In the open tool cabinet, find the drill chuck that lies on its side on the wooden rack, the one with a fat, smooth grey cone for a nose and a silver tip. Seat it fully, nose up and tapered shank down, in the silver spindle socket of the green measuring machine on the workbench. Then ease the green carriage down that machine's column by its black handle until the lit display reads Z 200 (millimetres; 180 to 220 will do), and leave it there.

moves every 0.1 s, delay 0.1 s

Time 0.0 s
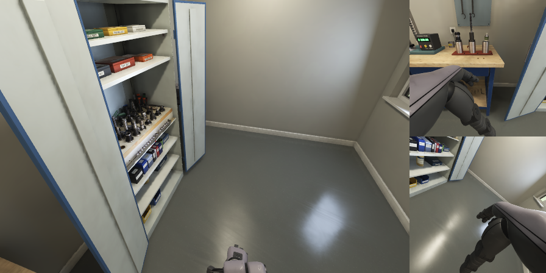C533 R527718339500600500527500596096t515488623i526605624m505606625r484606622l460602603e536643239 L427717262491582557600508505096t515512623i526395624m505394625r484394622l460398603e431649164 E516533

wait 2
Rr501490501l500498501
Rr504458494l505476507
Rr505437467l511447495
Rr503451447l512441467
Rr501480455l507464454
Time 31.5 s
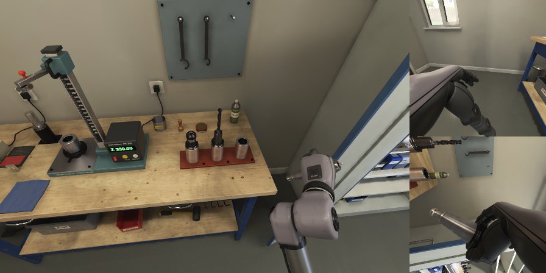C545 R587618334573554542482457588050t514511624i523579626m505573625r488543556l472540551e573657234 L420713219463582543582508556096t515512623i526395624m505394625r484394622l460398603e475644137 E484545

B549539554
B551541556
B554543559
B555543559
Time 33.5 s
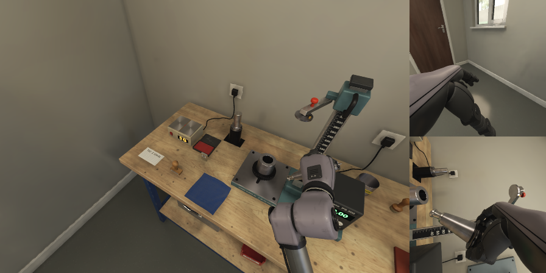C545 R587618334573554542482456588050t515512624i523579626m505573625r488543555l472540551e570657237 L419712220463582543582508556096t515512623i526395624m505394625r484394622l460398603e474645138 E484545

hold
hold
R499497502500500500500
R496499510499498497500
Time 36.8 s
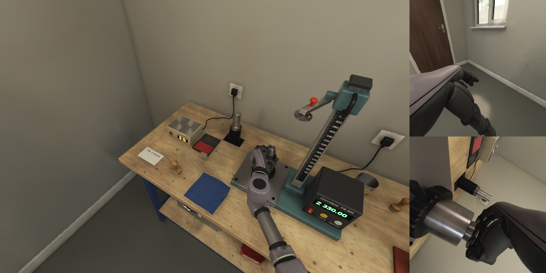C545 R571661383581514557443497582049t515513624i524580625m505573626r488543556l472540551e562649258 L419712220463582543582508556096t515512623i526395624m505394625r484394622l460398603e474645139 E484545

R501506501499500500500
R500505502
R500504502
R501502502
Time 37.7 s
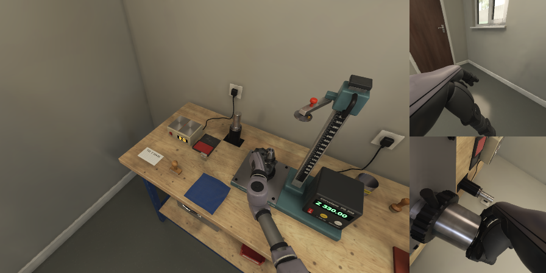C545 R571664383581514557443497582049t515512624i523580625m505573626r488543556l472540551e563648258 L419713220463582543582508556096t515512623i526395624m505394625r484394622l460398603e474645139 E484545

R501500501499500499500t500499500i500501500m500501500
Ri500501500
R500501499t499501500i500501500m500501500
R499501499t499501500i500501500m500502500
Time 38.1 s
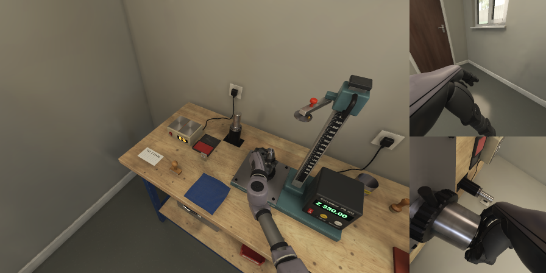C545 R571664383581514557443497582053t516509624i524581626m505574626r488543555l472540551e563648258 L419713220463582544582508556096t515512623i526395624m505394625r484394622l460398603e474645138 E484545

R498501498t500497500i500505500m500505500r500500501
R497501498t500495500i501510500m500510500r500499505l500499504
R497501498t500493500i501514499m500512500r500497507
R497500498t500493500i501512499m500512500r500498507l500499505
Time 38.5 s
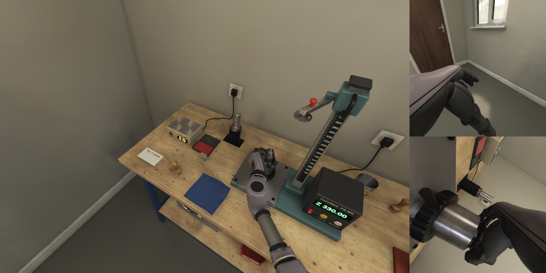C545 R570664383581514557443498582061t515507624i524587626m505580626r488542557l472540552e562649258 L419713220463582543582508556096t515512623i526395624m505394625r484394622l460398603e474645138 E484545

R493497495t500496500i500505500r500499505l500499504
R486494490t500499500i500499500r500500503l500499504
R478492484500500501500i500496500r500500502
R474488481501501502500i500497500
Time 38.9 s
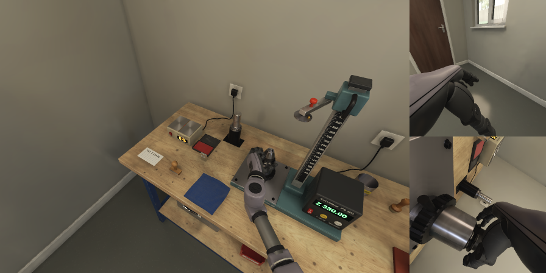C545 R567662380581514557443498582078t515501624i525597625m505591626r489540565l473538558e560650256 L419713220463582543582508556096t515512623i526395624m505394625r484394622l460398603e474645138 E484545

R479481477506505506500i500497500
R488475476510508512500
R499473477513510516500
R506472479516511518500
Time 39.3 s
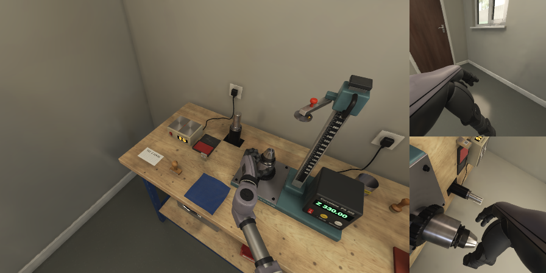C545 R558653369583520552451482585076t515501624i525592625m505592626r489540566l473538559e551654246 L419713220463582543582508556096t515512623i526395624m505394625r484394622l460398603e474645138 E484545

R509472480516511519500
R509472481516511520500
R509472481517510520500
R510471481517510519500
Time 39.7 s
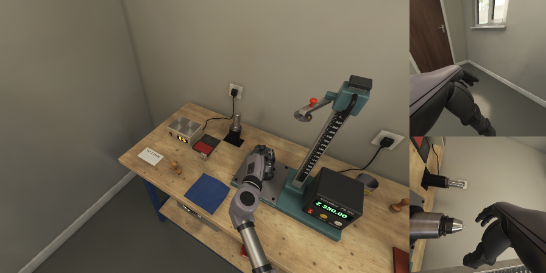C545 R561643361583532545472453584076t515501624i525592625m505592626r489540566l473538559e550655243 L419713220463582543582508556096t515512623i526395624m505394625r484394622l460398603e474645138 E484545

R511471480517510519500
R510472481517509520500
R510472481517508520500
R511472482517508519500
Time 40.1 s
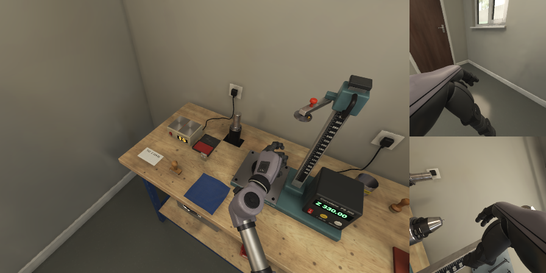C545 R566629351576547545506427568076t515501624i525592625m505592626r489540566l473538559e548655240 L419713220463582543582508556096t515512623i526395624m505394625r484394622l460398603e474645138 E484545

R512472482518508519500
R512472482518508520500
R511472482517507520500
R511471482518507520500
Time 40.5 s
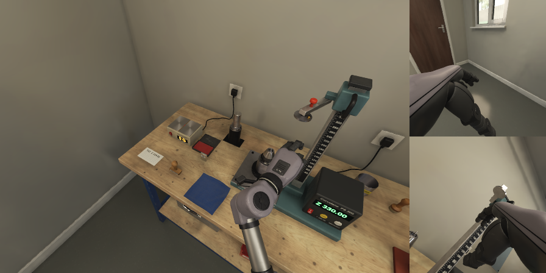C545 R571617343565557551537418544076t515501624i525592625m505592626r489540566l473538559e546654242 L419713220463582544582508556096t515512623i526395624m505394625r484394622l460398603e474645138 E484545

R512472483518507519500
R513472483517507519500
R513471482518507520500
R513472483518506520500
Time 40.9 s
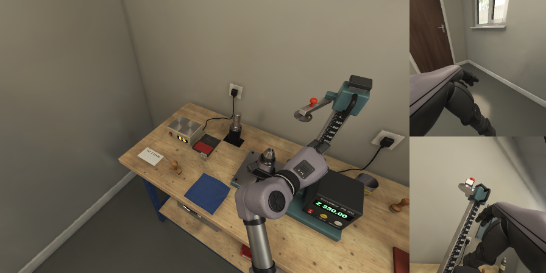C545 R575607337554560560561424521076t515501624i525592625m505592626r489540566l473538559e545653245 L419713220463582544582508556096t515512623i526395624m505394625r484394622l460398603e474645138 E484545

R513472483518506520500
R513472483518506520500
R513471484518506520500
R513473485517506519500
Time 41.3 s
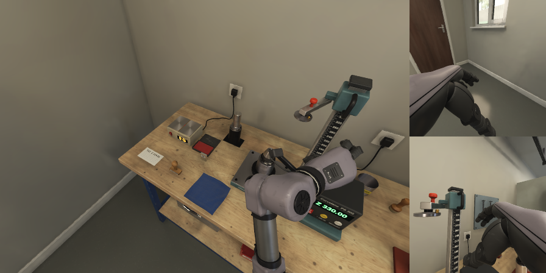C545 R581593329540555573585448493076t515501624i525592625m505592626r489540566l473538559e544648255 L419713220463582544582508556096t515512623i526395624m505394625r484394622l460398603e474645138 E484545

R511477487514505516500
R508484491509503511500
R504492495505502506500
R501498499
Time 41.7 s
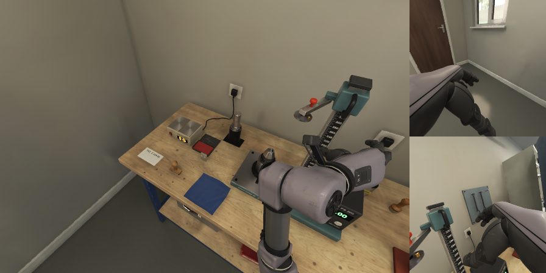C545 R585584324533549581593469481076t515501624i525592625m505592626r489540566l473538559e546645262 L419713220463582544582508556096t515512623i526395624m505394625r484394622l460398603e474645138 E484545

hold
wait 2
R500500500
R500500499
hold
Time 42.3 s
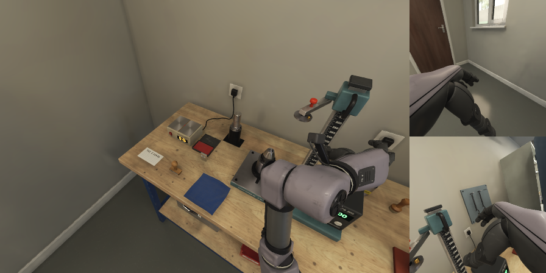C545 R585584324533549581593471479076t515501624i525592625m505592626r489540566l473538559e546644262 L419713220463582544582508556096t515512623i526395624m505394625r484394622l460398603e474645138 E484545

R500500499
hold
hold
R501495504502501502500t500502500i500498500m500499499
R503490509504501505500t500506500i499494500m500495499
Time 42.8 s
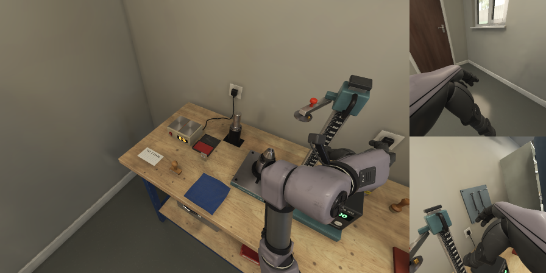C545 R586583324533548581594472479075t515502624i525592625m505591626r489540566l473538559e546643263 L419712220463582543582508556096t515512623i526395624m505394625r484394622l460398603e474645138 E484545

R505485515507502508500t500509500i499491500m500492500
R506481518509502510500t500511500i499490500m500490500
R506479520509502511500t500511500i499490500m500489500
R507481521509503510500t500511500i499490500m500489500
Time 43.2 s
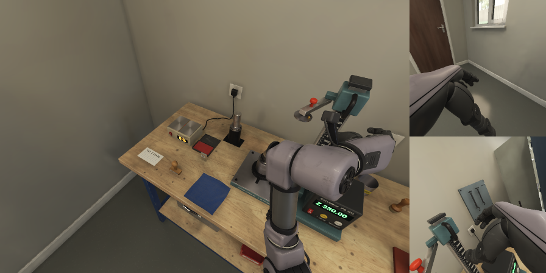C545 R587576331529543585596486474055t515512624i524581625m505582625r489540566l473538559e549638271 L419713220463582544582508556096t515512623i526395624m505394625r484394622l460398603e474645138 E484545

R508488523507502508500t500510500i499489500m500489500
R508495525505501506500t500509500i499490500m500490500
R507502523503501503500t500507500i500495500m500495500
R506506520t500503500i500497500m500497500
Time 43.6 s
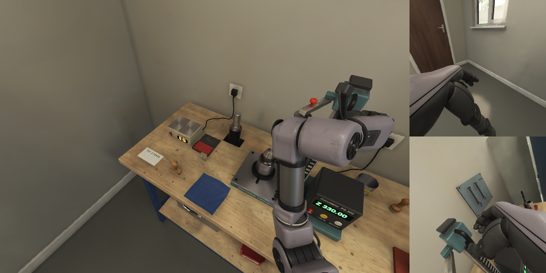C545 R591572343527538588596500470028t515525624i522568625m505567625r489540566l473538559e556630280 L419713220463582544582507556096t515512623i526395624m505394625r484394622l460398603e474645138 E484545

R505507516t500499500i500499500
R503505511t500507498i500495499m500495499r500500499l500500499
R501503506t500501500i500499500m500499500r500500501l500499500
Rt500504499i500498499m500498499r500499500
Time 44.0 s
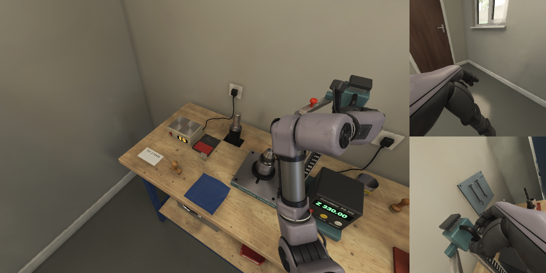C545 R592574348527538588596500470021t515529624i522565625m505564625r489540565l473538559e559630280 L419713220463582544582508556096t515512623i526395624m505394625r484394622l460398603e474645138 E484545

Rt500498501i500502501m500502501r500500501
hold
Rt500499501i500500501m500500501
Rt500504500i500495500m500495500
Rt500506500i499493500m500494500
Ri499493500m500494500
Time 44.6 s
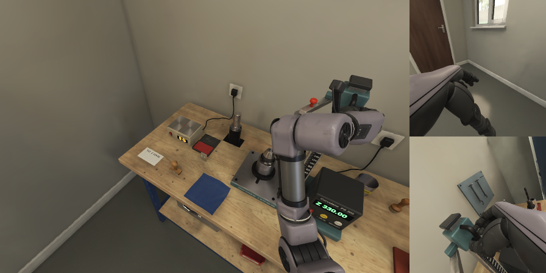C545 R592574348527538588596500471018t515530624i522563626m505563626r489540567l473537559e559630280 L419713220463582544582508556096t515512623i526395624m505394625r484394622l460398603e474645138 E484545

Rt500504500i499493500m500494500
Rt500504500i499493499m500494499
Rt500504500i499493499m500499499
Rt500501500i500498500m500498499
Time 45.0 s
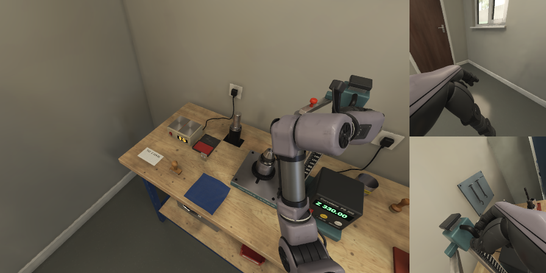C545 R592574348527538588596500470007t515534625i521555626m505557626r489540567l473537559e559630280 L419713220463582544582508556096t515512623i526395624m505394625r484394622l460398603e474645138 E484545

Rt502517493i499491496m500490495r500500498l500501499
R500500500t504532485i499483492m500482491r500500497l500500498
R500501500t506540476i498477488m500478487r500500497l500500497
R500505499t506539477i498479489r500500497
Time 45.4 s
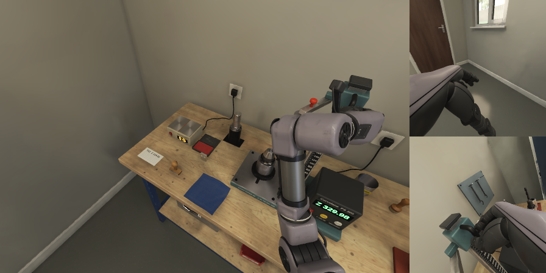C545 R593574348527538589596500471002t515537624i521553625m505556625r489540564l473537558e559631280 L419713220463582544582508556096t515512623i526395624m505394625r484394622l460398603e474645138 E484545

R500511498m500479488r500500497l500500498
R499520497r500500497l500500498
R499525497m500479488r500500497l500500498
R499528497
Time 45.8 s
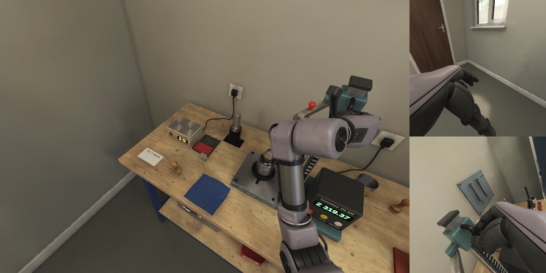C545 R593579348528537589596499471000t515539623i521552624m505556625r489540561l473537555e560635276 L419713220463582544582507556096t515512623i526395624m505394625r484394622l460398603e474645138 E484545

R500529497t505538478r500501497l500501498
R500528497
R499528497
R499528497r500501499l500501498
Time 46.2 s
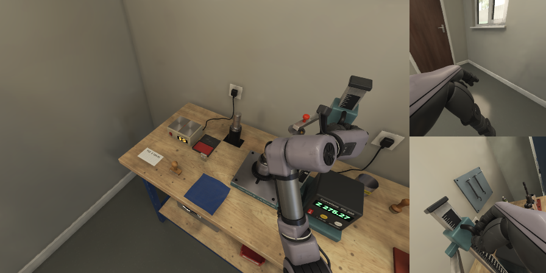C545 R593590349528537589596499470000t515538623i521552624m505555625r488541557l473538553e563642268 L419713220463582544582508556096t515512623i526395624m505394625r484394622l460398603e474645138 E484545

R500529497
R500529497
R499528497r500501499l500501499
R499523497
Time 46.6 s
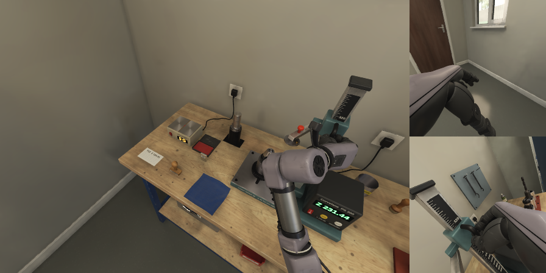C545 R593600349528537589596499470000t515538623i521552624m505555625r488542557l472539551e564646263 L419713220463582544582508556096t515512623i526395624m505394625r484394622l460398603e474645138 E484545

R500518497
R500511497
hold
hold
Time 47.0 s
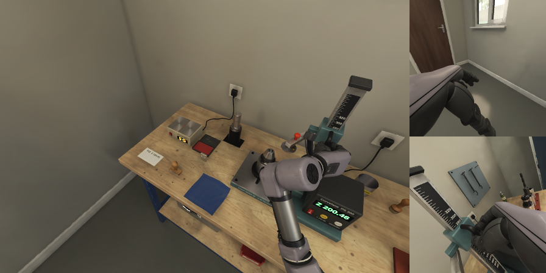C545 R593607349528537589596499471000t515538623i521552624m505555625r488543556l472540550e565648258 L419713220463582544582508556096t515512623i526395624m505394625r484394622l460398603e474645138 E484545

R499502496t504530485i499485493m500484491
R499502495t501511496i500495498m500494497
R499502494t500499500i500500499m500499500
R498501494i500500499m500501500
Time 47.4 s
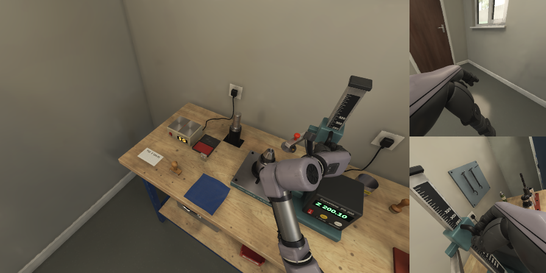C545 R593607348527537589596499471003t515537624i521553625m505556625r488543556l472540550e565649258 L419713220463582544582507556096t515512623i526395624m505394625r484394622l460398603e474645138 E484545

R498501494t499501499i500500499
R498499493t499501499i500499500m500500499
R497495489t500500499i500500499m500502499
R496491484t500497499i501505499m500506499r500499503l500499503
